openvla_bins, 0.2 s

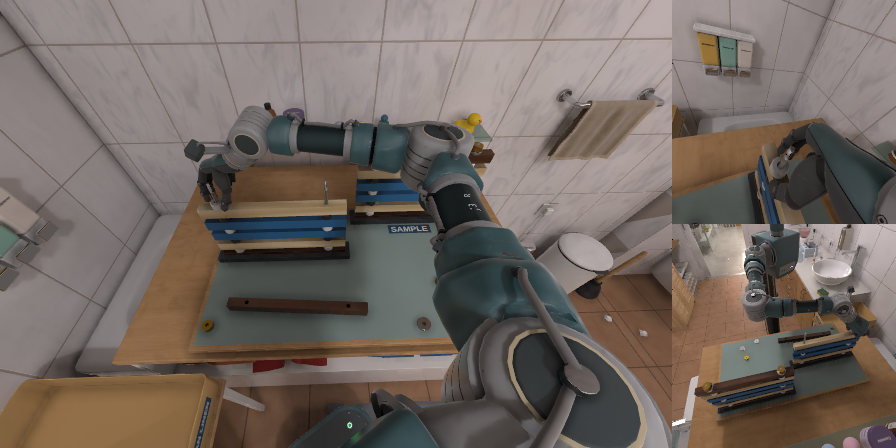R -281 -55 602, -21 80 56, -78 -48 40, 38, tips 16 21 124, 24 74 126, 6 74 125, -10 41 60, -22 40 55. Base. Head -32 50. Camera 1518, 0 -65 -76

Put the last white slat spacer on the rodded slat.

128 128 128 128 128 128 104 128 128 128 128 128 128 128 128 128 128 128 128 127 128 128 128 128 128 128 128
